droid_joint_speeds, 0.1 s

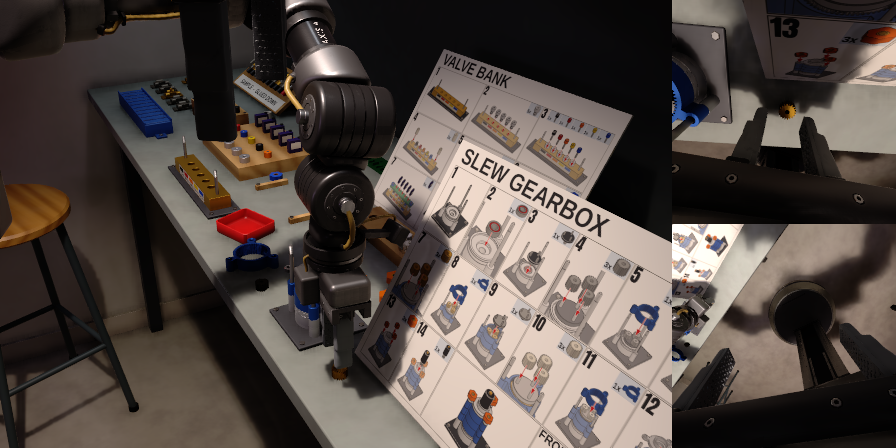R joints 141 6 -97 110 -68 47 -145, 366 -19 444, 0 0 -100, -25 -97 0, 110. L joints 90 35 -118 114 -64 -12 0, 440 249 42, 0 0 -100, 23 -97 0, 35. Torso joints 783. Camera 385 -447 567, 7 89 -46, 100 -9 -1

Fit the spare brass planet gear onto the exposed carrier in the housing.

[0.00, -0.01, 0.01, 0.00, 0.00, 0.00, 0.01, 0.00, -0.19, -0.06, 0.01, -0.20, 0.08, -0.09, 0.18, 0.72, 0.001]
